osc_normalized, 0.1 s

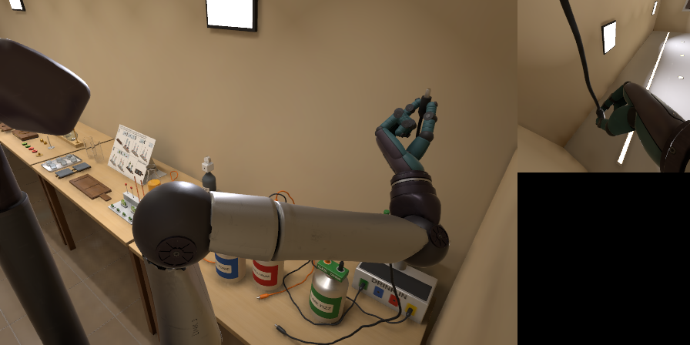R 493 -150 1649, 62 -16 77, 25 97 0, 3, tips 14 35 124, 16 60 126, 7 45 63, -10 44 55, -22 42 50. Base. Camera -100 -256 1809, 68 54 -49, 63 -78 1

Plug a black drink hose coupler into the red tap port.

[0.089, -0.006, -0.127, 0.000, 0.000, 0.000, 1.00, 0.000, 0.000, 0.000, 0.000, 0.000, 0.000, 0.000, 0.000, 0.000, 0.000, 0.000, 0.000, 0.000, 0.000, 0.000, 0.000, 0.000, 0.000]
